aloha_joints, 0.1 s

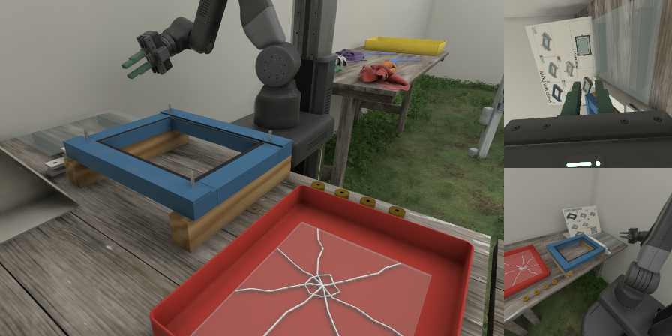R joints 70 27 130 -76 -61 113, 353 -307 165, 92 -7 -37, -37 3 -93, 20. Torso joints 413. Base. Camera 904 496 336, -73 -51 -46, -58 82 1
[1.225, 0.479, 2.277, -1.322, -1.057, 1.972, 0.18, 0.413, 0.000, 0.000, 0.000]

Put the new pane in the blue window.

[1.220, 0.479, 2.279, -1.316, -1.056, 1.968, 0.18, 0.413, 0.000, 0.000, 0.000]
